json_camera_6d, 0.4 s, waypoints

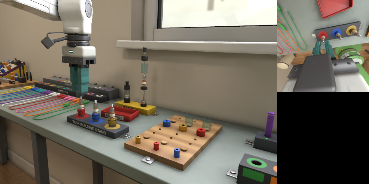R -175 -13 648, -2 97 22, 80 15 -57, 21. Base. Camera 246, 2 -97 -23
{"arm": {"position": [-0.175, -0.013, 0.648], "rotation": [0.594, -0.168, 0.787, 0.804, 0.151, -0.574], "gripper": 0.021}, "base": [0.000, 0.000, 0.000]}

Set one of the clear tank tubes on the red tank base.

{"arm": {"position": [-0.175, 0.013, 0.654], "rotation": [0.594, -0.168, 0.787, 0.804, 0.152, -0.575], "gripper": 0.018}, "base": [0.000, 0.000, 0.000]}
